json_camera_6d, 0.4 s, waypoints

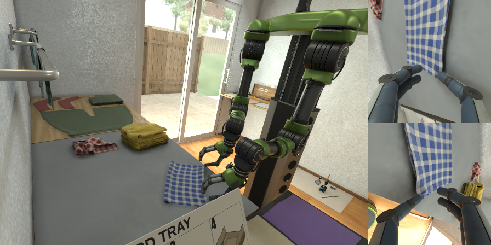R 101 192 961, -79 56 26, -61 -75 -24, 30, tips 0 -24 145, 12 23 147, -12 23 147. L 95 276 747, -78 56 26, 62 75 24, 30, tips 0 24 146, 12 -23 147, -12 -23 147. Base. Camera 1382, 12 -93 -36
{"right": {"position": [0.101, 0.192, 0.961], "rotation": [-0.064, 0.348, -0.935, -0.613, -0.753, -0.238], "gripper": 0.030, "thumb": [0.000, -0.024, 0.145], "index": [0.012, 0.023, 0.147], "middle": [-0.012, 0.023, 0.147]}, "left": {"position": [0.095, 0.276, 0.747], "rotation": [0.060, -0.355, 0.933, 0.618, 0.747, 0.244], "gripper": 0.030, "thumb": [0.000, 0.024, 0.146], "index": [0.012, -0.023, 0.147], "middle": [-0.012, -0.023, 0.147]}, "base": [0.000, 0.000, 0.000]}

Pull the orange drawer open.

{"right": {"position": [0.138, 0.110, 0.942], "rotation": [-0.068, 0.353, -0.933, -0.654, -0.722, -0.226], "gripper": 0.030, "thumb": [0.000, -0.024, 0.145], "index": [0.012, 0.024, 0.146], "middle": [-0.012, 0.023, 0.147]}, "left": {"position": [0.131, 0.204, 0.701], "rotation": [0.062, -0.350, 0.935, 0.650, 0.724, 0.228], "gripper": 0.030, "thumb": [0.000, 0.024, 0.145], "index": [0.012, -0.024, 0.147], "middle": [-0.012, -0.023, 0.147]}, "base": [0.000, 0.000, 0.000]}
